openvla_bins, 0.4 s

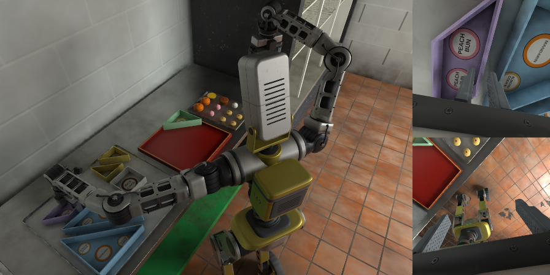R 234 -304 1152, 1 71 70, 91 -30 28, 110. L -521 278 1129, 2 71 70, 86 35 -37, 22. Base. Camera 1031, -1 -71 -70

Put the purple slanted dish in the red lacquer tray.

128 128 128 128 128 128 255 128 133 133 128 128 128 51 128 128 128
